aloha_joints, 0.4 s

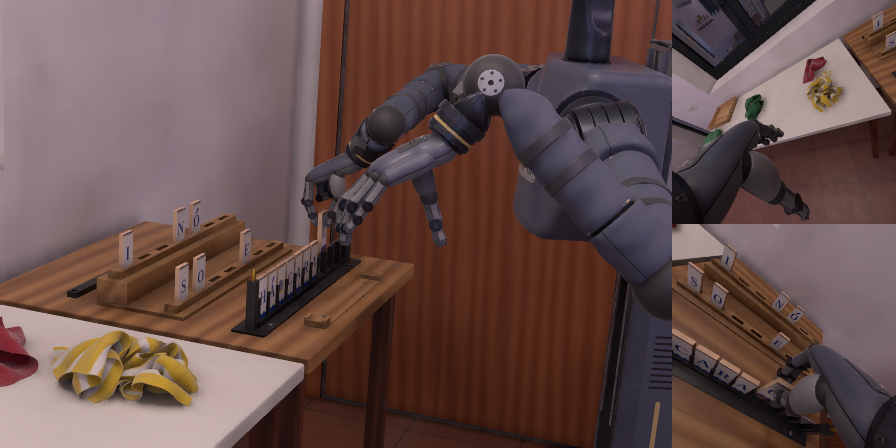R joints 79 69 -94 136 -142 84 -86, 445 -277 124, 2 -1 -100, 93 -37 2, 3, tips 15 37 124, 24 55 125, 6 56 125, -10 43 56, -22 41 51. L joints -13 69 50 127 78 -97 20, 381 438 293, 0 0 -100, -100 0 0, 96, tips 15 12 123, 21 -106 124, 4 -106 125, -13 -107 122, -28 -104 102. Torso joints 648. Base. Camera 515 1777 654, -5 -97 -25, -100 3 6
[-0.225, 1.202, 0.880, 2.212, 1.369, -1.690, 0.343, 1.00, 0.015, 0.012, 0.123, 0.021, -0.106, 0.124, 0.004, -0.106, 0.125, -0.013, -0.107, 0.122, -0.028, -0.104, 0.102, 1.376, 1.205, -1.642, 2.368, -2.475, 1.471, -1.502, 0.03, 0.015, 0.037, 0.124, 0.024, 0.055, 0.125, 0.006, 0.056, 0.125, -0.010, 0.043, 0.056, -0.022, 0.041, 0.051, 0.648, 0.000, 0.000, 0.000]

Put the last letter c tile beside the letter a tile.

[-0.225, 1.202, 0.881, 2.213, 1.369, -1.691, 0.344, 1.00, 0.015, 0.012, 0.123, 0.021, -0.106, 0.124, 0.004, -0.106, 0.125, -0.013, -0.107, 0.122, -0.028, -0.104, 0.102, 1.348, 1.173, -1.654, 2.364, -2.526, 1.508, -1.428, 0.00, 0.017, 0.054, 0.118, 0.022, 0.045, 0.121, 0.006, 0.048, 0.121, -0.010, 0.043, 0.056, -0.021, 0.041, 0.051, 0.648, 0.000, 0.000, 0.000]
